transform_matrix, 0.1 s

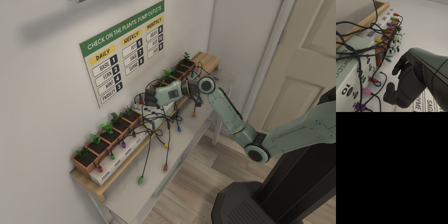R 383 -607 228, 22 -89 -40, 98 21 6, 13, tips 22 34 129, 23 79 131, 8 53 90, -13 48 80. Base. Camera 733 48 884, -39 -57 -72, -83 56 0
matrix: -0.032 0.975 0.219 0.383 0.408 0.213 -0.888 -0.607 -0.913 0.061 -0.404 0.228; gripper: 0.013; thumb: 0.022 0.034 0.129; index: 0.023 0.079 0.131; middle: 0.008 0.053 0.090; ring: -0.013 0.048 0.080
base: 0.000 0.000 0.000

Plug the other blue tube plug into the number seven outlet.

matrix: 0.021 0.995 0.101 0.356 0.497 0.077 -0.864 -0.565 -0.867 0.069 -0.493 0.238; index: 0.024 0.078 0.131; ring: -0.013 0.049 0.080
